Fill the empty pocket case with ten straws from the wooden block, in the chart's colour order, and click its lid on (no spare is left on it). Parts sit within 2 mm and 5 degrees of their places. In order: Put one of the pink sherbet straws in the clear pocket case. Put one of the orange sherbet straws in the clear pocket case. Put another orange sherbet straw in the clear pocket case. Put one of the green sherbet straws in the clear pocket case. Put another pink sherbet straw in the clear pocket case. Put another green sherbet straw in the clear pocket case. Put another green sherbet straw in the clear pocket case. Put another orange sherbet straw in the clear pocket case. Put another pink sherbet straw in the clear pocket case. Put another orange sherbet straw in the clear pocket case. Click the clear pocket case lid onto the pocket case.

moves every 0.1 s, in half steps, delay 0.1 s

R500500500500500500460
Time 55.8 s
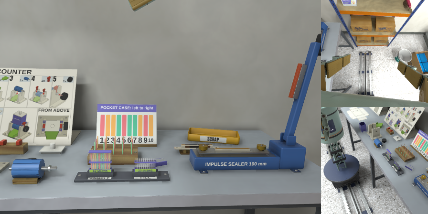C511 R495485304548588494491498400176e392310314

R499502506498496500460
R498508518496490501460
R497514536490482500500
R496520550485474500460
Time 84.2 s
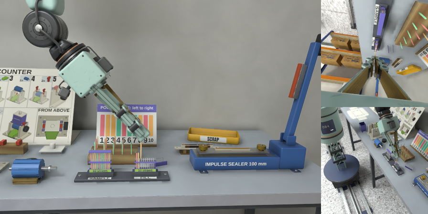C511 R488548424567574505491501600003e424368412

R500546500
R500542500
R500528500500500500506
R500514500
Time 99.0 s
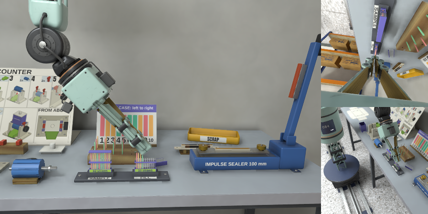C511 R490558424567574506491501600003e429377415

hold
hold
R500498500
R500484500
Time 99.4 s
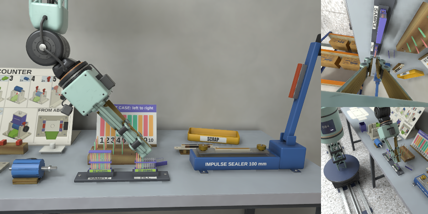C511 R490559424567574506491501600012e429378416

R497470503502500500495
R485462525506500501500
R473468551510500502500
R461482573512500503500
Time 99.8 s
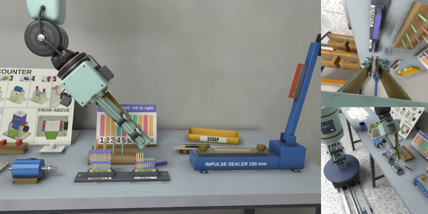C511 R488553428566574508491497600005e426373415

R454496583514500503500
R453502589515500506500
R454504583517500506500
R463512567516498504500
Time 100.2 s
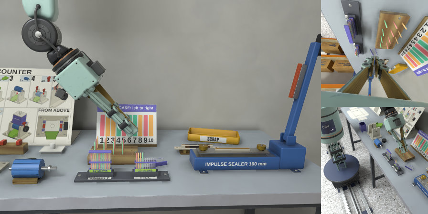C511 R478551446564575515492487599004e416371422

R473522551512498503500
R487524528
R496520509
R500512500
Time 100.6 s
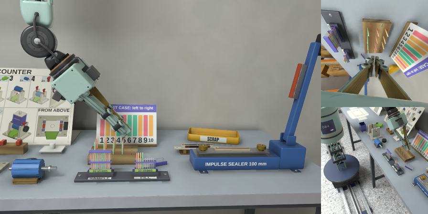C511 R473556455563575519493481598004e412374429

R500506500
hold
hold
R500508500
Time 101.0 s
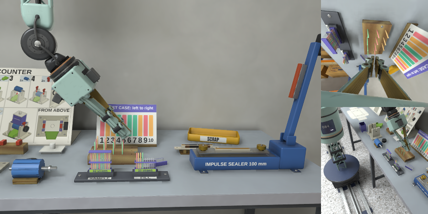C511 R473557455563575520492481598004e413376429

R500514502502498500500
R500516502
R500512502
R500510502
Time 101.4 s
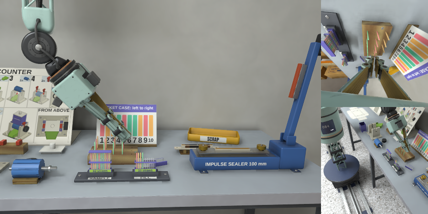C511 R473559455563575521491480598004e414378430

R500510502
hold
R500504500498500500500
R500502500488500499500
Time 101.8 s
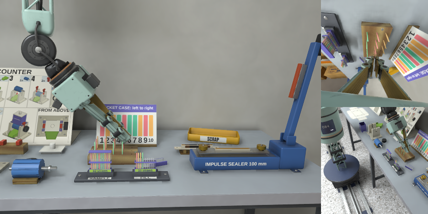C511 R473561455563575521491480598004e414380431

R501500502478500499500
R499498506474502498500
R499494506476502498500
R499482504484502500500
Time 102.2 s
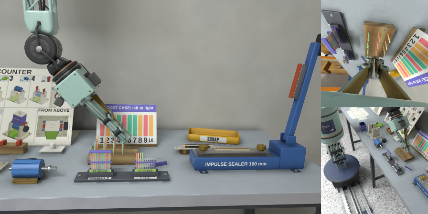C511 R473561456564576510491495599004e410379434

R500466500
R500442498
R503426495
R515428473500500500500
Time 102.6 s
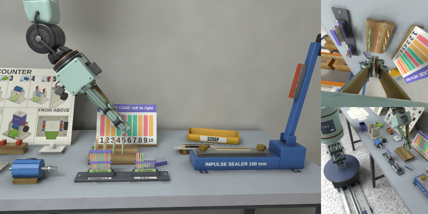C511 R473551456564577506491500600004e405373432

R532442448
R545470429
R549492420
R551504418
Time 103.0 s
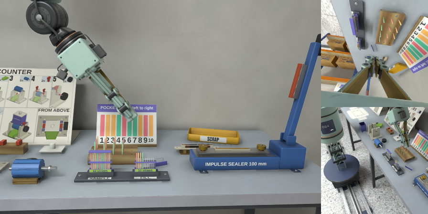C511 R479541444564577506491499600004e408361421

R549502420
R540502430
R533504444
R521506464
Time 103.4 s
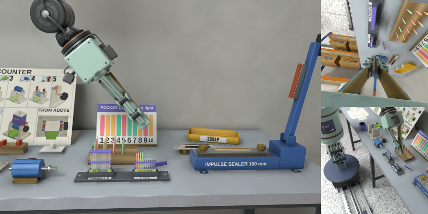C511 R489542428564577507491499600004e419360409

R513508481
R506506491
hold
hold
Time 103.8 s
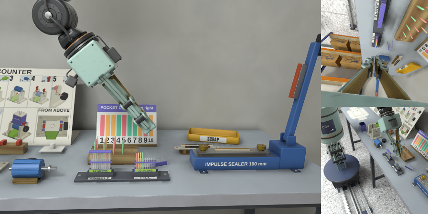C511 R492543424564577506491499600004e424362406

hold
R490506516502500499500
R477510535506500500500
R462518561510500500500
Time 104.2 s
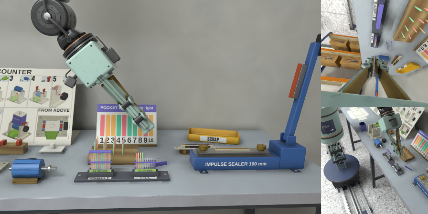C511 R490544426564577507491498600004e423362407

R451524580514500501500
R444526591516500502500
R442528591518500502500
R452530577516498502500
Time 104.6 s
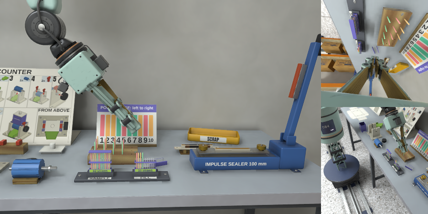C511 R480549444563576514492488599004e417367418

R465534559512498501500
R480532532508498502500
R493526513506498501500
R500514502
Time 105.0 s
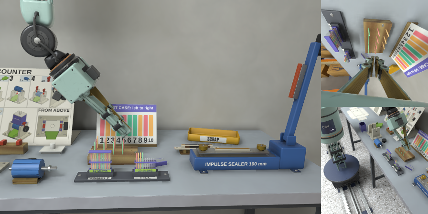C511 R473556454563575519492481598004e412374428

R500506500
hold
hold
R500508500
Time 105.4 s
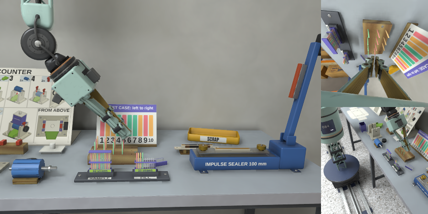C511 R473557454563575521492480598004e413376429

R500514502
R501516504
R499512504
R498510501
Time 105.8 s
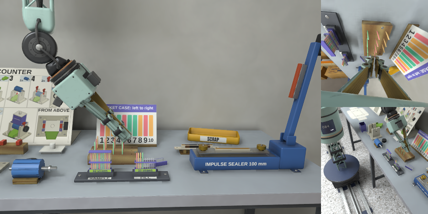C511 R473559455563575521492480598004e414378430

R498510501
hold
R500504500498500500500
R500502500492500500500
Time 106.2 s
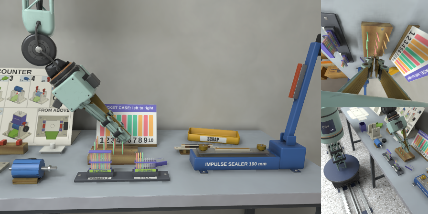C511 R473561455563575521492480598004e414379431

R500500502486500499500
R499498504482500498500
R499498504482500498500
R500498502482500499500
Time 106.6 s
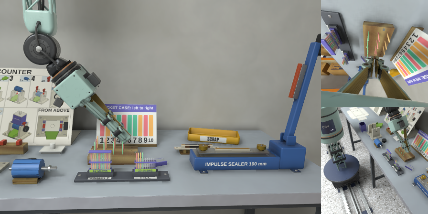C511 R473561456564576513491491599003e411379433

R499498504484500500500
hold
R500500500496502499500
hold
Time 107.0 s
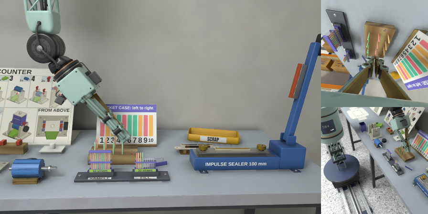C511 R472561456564577506491500600003e408379435

hold
R500484500
R500466500
R500442500
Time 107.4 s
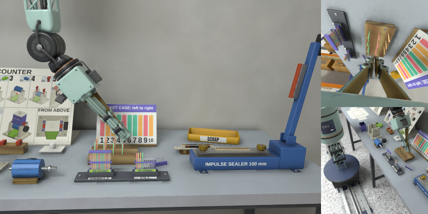C511 R473558456564577505491500600003e407378435

R503426495
R515428473500500500500
R530442448
R546470431
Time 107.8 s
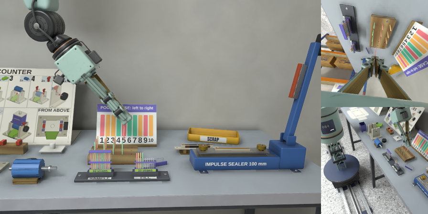C511 R474544452564576506491500600003e404365427

R551492420
R552504416
R547504419
R540502430
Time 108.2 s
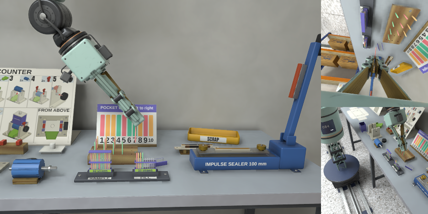C511 R485542435564577506491500600003e414361415

R532504446
R521506464
R511508480
R506506491
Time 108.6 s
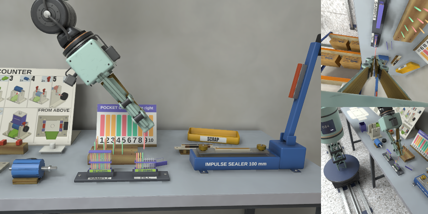C511 R491543425564577506491499600003e423361407

hold
hold
hold
hold
